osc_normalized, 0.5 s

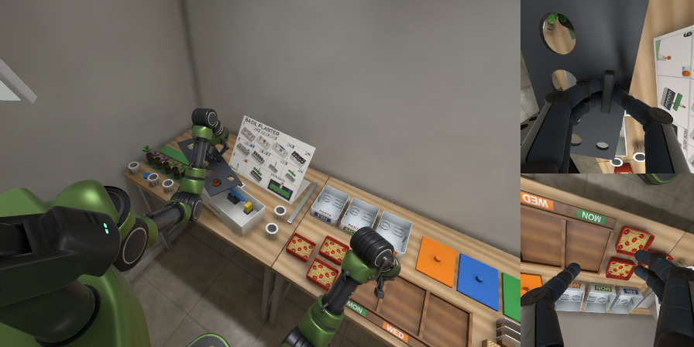R 620 -173 206, 10 17 -98, -63 77 7, 73, tips 0 -46 146, 12 45 147, -12 44 147. L 560 580 210, -13 13 -98, 99 -9 -14, 8, tips 0 13 144, 12 -12 147, -12 -12 146. Base. Camera 145 -214 976, 46 54 -71, 77 -63 2

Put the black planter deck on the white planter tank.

[-0.002, -0.007, 0.000, 0.000, 0.000, 0.000, -0.17, 0.000, 0.000, 0.000, 0.000, 0.000, 0.000, 0.000, 0.000, 0.000, -0.002, -0.007, 0.004, 0.000, 0.000, 0.000, 1.00, 0.000, 0.000, 0.000, 0.000, 0.000, 0.000, 0.000, 0.000, 0.000, -0.232, -0.468, -0.002]
